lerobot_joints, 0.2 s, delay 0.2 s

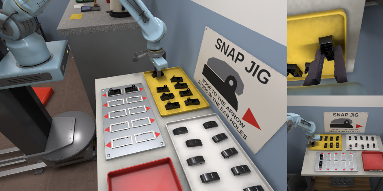R joints 22 54 2 85 -9 42 -40, 627 -213 23, 9 1 -100, -10 99 0, 21. Torso joints 517. Camera 431 -810 442, 16 72 -68, 97 -23 -2
{"j1.pos": 22.4, "j2.pos": 54.1, "j3.pos": 1.7, "j4.pos": 85.3, "j5.pos": -9.1, "j6.pos": 42.2, "j7.pos": -39.8, "grip.pos": 29, "t1.pos": 517.2}

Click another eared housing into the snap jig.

{"j1.pos": 25.9, "j2.pos": 48.4, "j3.pos": 2.1, "j4.pos": 90.7, "j5.pos": -9.2, "j6.pos": 42.6, "j7.pos": -42.2, "grip.pos": 0, "t1.pos": 517.2}
